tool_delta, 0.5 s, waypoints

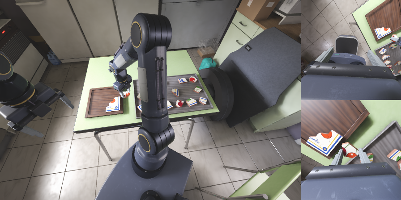R -160 614 479, 0 100 0, 57 0 82, 49. L -320 368 176, 0 100 0, 49 0 87, 110. Base. Head -60 55. Camera 686, 0 82 57, 100 0 0

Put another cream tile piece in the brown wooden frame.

R572428512500500491489 L500500500500500500500 B500500500 E500500
